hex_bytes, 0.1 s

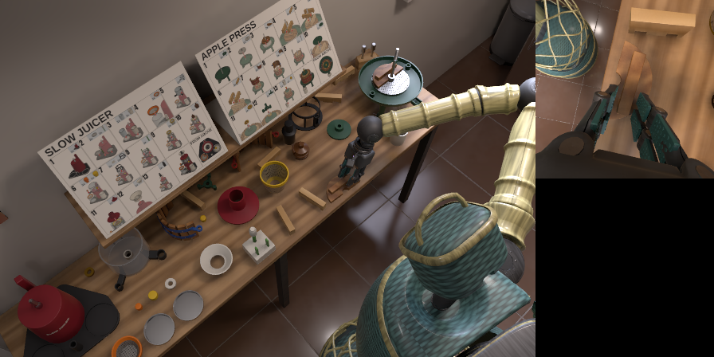R 205 1520 875, -22 96 -17, -61 0 79, 34. Base. Camera 2323, -5 87 50, 100 5 0

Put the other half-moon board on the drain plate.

80180080A800800800B33800800800
